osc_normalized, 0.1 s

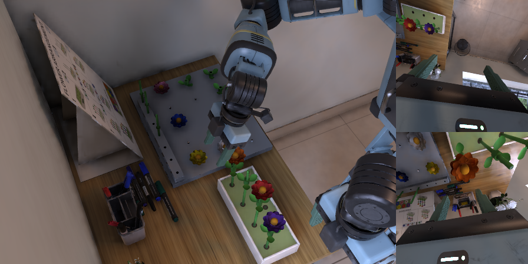R 524 -184 231, 34 0 -94, 0 100 0, 61. L 501 208 466, 0 0 -100, 0 100 0, 110. Base. Camera 812 362 1178, -24 -53 -81, -91 41 -1

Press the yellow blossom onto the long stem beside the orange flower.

[0.018, -0.105, -0.096, 0.000, 0.000, 0.000, -0.11, 0.000, 0.000, 0.000, 0.000, 0.000, 0.000, -1.00, 0.000, 0.000, 0.000]
